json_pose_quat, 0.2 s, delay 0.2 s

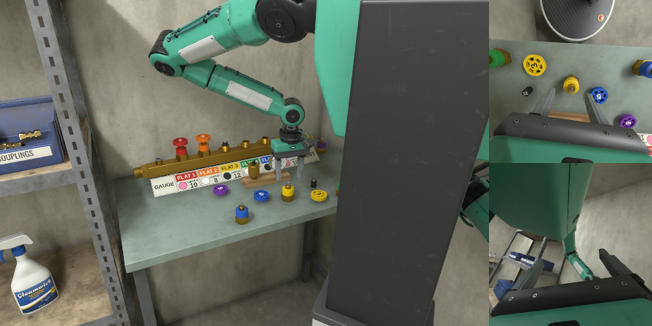R 158 25 331, -13 79 60, 90 -16 41, 110. L 308 335 89, 0 0 -100, -70 72 1, 60. Base. Camera -581 -16 609, 77 45 -45, 49 -87 -2
{"right": {"position": [0.158, 0.025, 0.331], "rotation": [0.503, -0.190, -0.406, -0.738], "gripper": 0.110}, "left": {"position": [0.308, 0.335, 0.089], "rotation": [0.001, 0.377, -0.926, -0.003], "gripper": 0.060}, "base": [0.000, 0.000, 0.000]}

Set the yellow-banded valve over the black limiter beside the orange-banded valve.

{"right": {"rotation": [0.503, -0.190, -0.407, -0.738]}, "left": {"position": [0.307, 0.335, 0.081], "rotation": [0.001, 0.378, -0.926, -0.002]}}
